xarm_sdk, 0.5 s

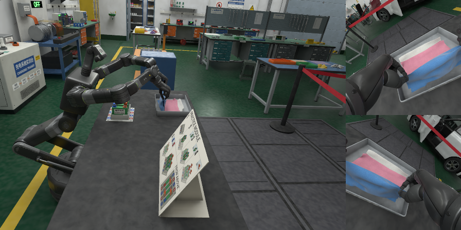R 664 -90 914, -1 12 -99, 100 -1 -1, 0, tips 17 41 123, 17 56 125, 7 45 63, -10 44 55, -22 42 50. L 666 111 914, -1 -19 -98, -100 1 1, 0, tips 16 -38 124, 17 -51 123, 7 -45 63, -10 -43 56, -22 -42 51. Base. Camera 516 -1584 1513, 13 89 -44, 99 -11 8
right.set_servo_cartesian([664.1, -90.3, 914.1, -179.2, -6.9, 89.5])
right.set_gripper_position(0)
right.move_thumb(16.5, 41.1, 123.3)
right.move_index(17.3, 55.7, 124.7)
right.move_middle(6.5, 44.9, 62.6)
right.move_ring(-10.1, 43.7, 55.4)
right.move_little(-21.9, 42.1, 50.5)
left.set_servo_cartesian([666.0, 111.1, 914.3, 179.3, -11.0, -90.5])
left.set_gripper_position(0)
left.move_thumb(16.1, -38.3, 124.1)
left.move_index(17.1, -51.1, 123.3)
left.move_middle(6.6, -44.9, 62.8)
left.move_ring(-10.4, -42.9, 55.8)
left.move_little(-22.0, -41.7, 51.3)
base.move(0.0, 0.0, 0.0)

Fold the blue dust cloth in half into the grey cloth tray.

right.set_servo_cartesian([690.1, -91.0, 898.9, -178.3, -6.9, 89.4])
right.move_thumb(16.9, 54.7, 118.1)
right.move_index(18.4, 41.4, 118.6)
right.move_middle(6.5, 45.4, 62.1)
right.move_ring(-10.2, 43.8, 55.1)
right.move_little(-21.7, 42.0, 50.2)
left.set_servo_cartesian([691.3, 110.8, 898.5, 178.3, -11.1, -90.5])
left.move_thumb(20.6, -74.1, 104.7)
left.move_index(23.1, -22.2, 105.3)
left.move_middle(6.5, -44.7, 62.9)
left.move_ring(-10.2, -42.5, 55.9)
left.move_little(-21.5, -41.1, 51.9)
base.move(0.0, 0.1, 0.0)
